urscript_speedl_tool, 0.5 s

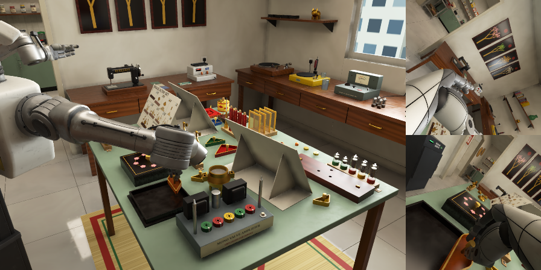R -133 690 1107, -11 97 21, -55 -24 80, 8, tips 16 36 134, 25 62 135, 7 59 135, -11 56 131. L -636 202 1523, 82 -8 56, 53 -23 -81, 104, tips 9 10 133, 25 -112 135, 7 -113 135, -11 -113 131. Base. Camera 784, -1 41 91, 100 2 0

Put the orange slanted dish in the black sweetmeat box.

speedl(in_tool([0.002, -0.004, 0.016, 0.00, 0.00, 0.00]), a=5) # right
rq_move(255) # right
set_thumb([0.000, 0.000, 0.000]) # right
set_index([0.000, 0.000, 0.000]) # right
set_middle([0.000, 0.000, 0.000]) # right
set_ring([0.000, 0.000, 0.000]) # right
speedl(in_tool([0.000, 0.000, 0.000, 0.00, 0.00, 0.00]), a=5) # left
rq_move(0) # left
set_thumb([0.000, 0.000, 0.000]) # left
set_index([0.000, 0.000, 0.000]) # left
set_middle([0.000, 0.000, 0.000]) # left
set_ring([0.000, 0.000, 0.000]) # left
set_base([0.000, 0.000, 0.000])
